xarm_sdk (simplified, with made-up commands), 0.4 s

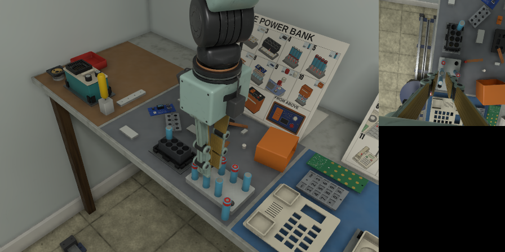R 581 -305 102, 0 0 -100, 0 -100 0, 26. Camera 261 115 643, 52 -57 -64, -73 -69 1
arm.set_servo_cartesian([580.8, -304.6, 101.6, 179.8, 0.0, -0.2])
arm.set_gripper_position(126)

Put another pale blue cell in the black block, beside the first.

arm.set_servo_cartesian([580.8, -304.6, 92.6, 179.8, 0.1, -0.2])
